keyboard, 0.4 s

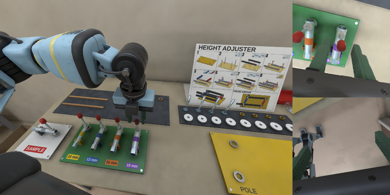R 533 145 -64, 0 100 0, 95 0 -32, 110. L -33 323 238, 0 100 0, 99 0 -13, 37. Base. Head 18 43. Camera 1243, 0 68 74, 100 0 0

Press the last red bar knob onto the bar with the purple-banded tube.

L> a28 r69 s14 z33
